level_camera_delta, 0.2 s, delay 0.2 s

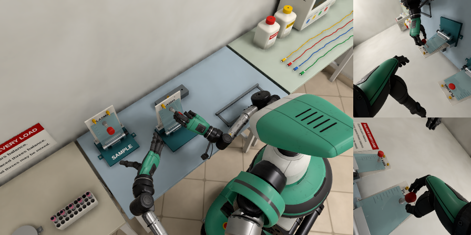R -13 1013 635, -60 27 75, -58 -79 -19, 36, tips 13 22 124, 24 72 125, 7 74 125, -10 42 59, -22 40 52. L -161 874 409, -60 25 76, -78 -1 -62, 96, tips 15 27 114, 21 -121 115, 4 -122 115, -13 -122 112, -28 -117 92. Base. Camera 1201, -2 85 53, 100 3 0

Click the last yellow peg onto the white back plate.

R506497493500500500499t502500501i500501500m499499500r500499507l501499505 L500500500t500501499i500500500m500500500r500500500l500498499 B500500500
